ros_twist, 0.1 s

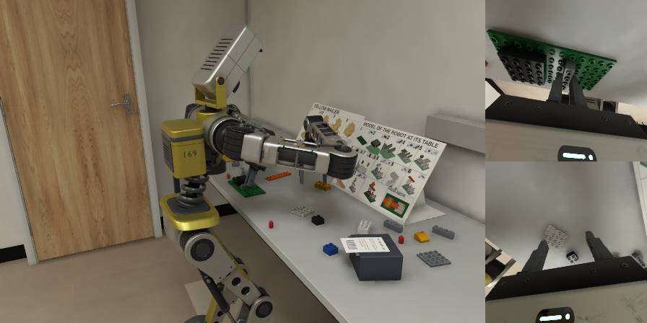R 370 -131 112, 0 1 -100, 93 -37 0, 72. L 231 148 31, -41 0 -91, -1 -100 1, 14. Base. Camera -376 -1285 644, 36 88 -32, 92 -39 -4

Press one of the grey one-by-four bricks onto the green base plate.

right_twist: {linear: {x: 0.000, y: 0.000, z: 0.000}, angular: {x: 0.00, y: 0.00, z: 0.00}}
right_gripper: {position: 0.072}
left_twist: {linear: {x: 0.000, y: 0.000, z: 0.000}, angular: {x: 0.01, y: 0.02, z: 0.03}}
left_gripper: {position: 0.000}
cmd_vel: {linear: {x: 0.000, y: 0.000}, angular: {z: 0.00}}
